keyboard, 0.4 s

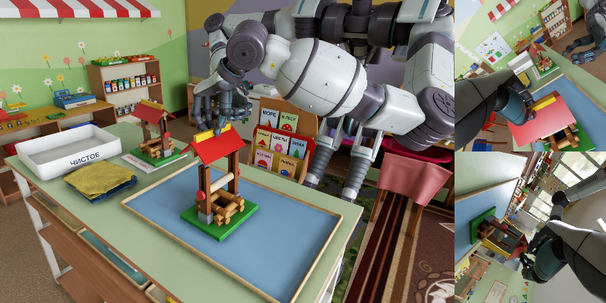R -7 315 941, -64 0 -77, 77 -1 -64, 39, tips 21 28 153, 30 88 154, 5 88 154. L -37 278 704, -1 100 0, 79 1 -61, 6, tips 21 -44 153, 29 -69 155, 7 -71 154. Camera 563, 0 44 90, 100 -1 0

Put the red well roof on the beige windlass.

L> d13 f10 s11 q1 x6
